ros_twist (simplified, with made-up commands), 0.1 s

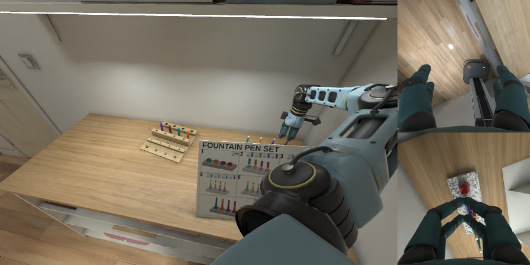R 187 -728 142, 1 0 -100, -33 94 0, 0, tips 19 -6 131, 19 6 132, -19 7 131, -19 -6 131. L 509 213 341, 0 0 -100, 0 -100 0, 112, tips 19 66 131, 19 -66 131, -19 -66 131, -19 66 131. Base. Head -46 41. Camera 111 -62 634, 52 -54 -66, -72 -70 0

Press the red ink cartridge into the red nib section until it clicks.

right_twist: {linear: {x: 0.006, y: 0.004, z: -0.014}, angular: {x: 0.00, y: 0.00, z: 0.00}}
right_gripper: {position: 0.000}
right_thumb: {thumb_x: 0.000, thumb_y: 0.000, thumb_z: 0.000}
right_index: {index_x: 0.000, index_y: 0.000, index_z: 0.000}
right_middle: {middle_x: 0.000, middle_y: 0.000, middle_z: 0.000}
right_ring: {ring_x: 0.000, ring_y: -0.012, ring_z: 0.004}
left_twist: {linear: {x: 0.000, y: 0.000, z: 0.000}, angular: {x: 0.00, y: 0.00, z: 0.00}}
left_gripper: {position: 0.112}
left_thumb: {thumb_x: 0.000, thumb_y: 0.000, thumb_z: 0.000}
left_index: {index_x: 0.000, index_y: 0.000, index_z: 0.000}
left_middle: {middle_x: 0.000, middle_y: 0.000, middle_z: 0.000}
left_ring: {ring_x: 0.000, ring_y: 0.000, ring_z: 0.000}
cmd_vel: {linear: {x: 0.000, y: 0.000}, angular: {z: 0.00}}
head: {pan: 0.00, tilt: 0.00}
